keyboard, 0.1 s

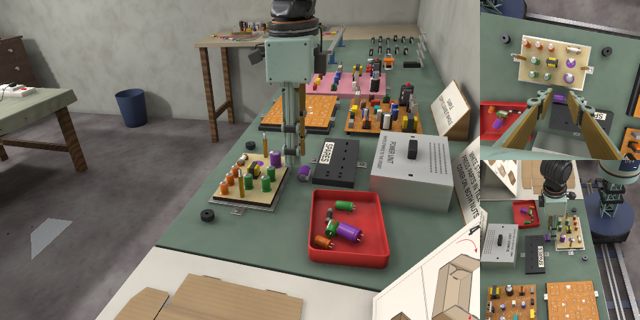R 88 350 664, 0 100 0, 31 0 95, 44. Camera 417, -4 48 88, 100 9 0

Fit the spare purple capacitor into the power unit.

> f1 x3
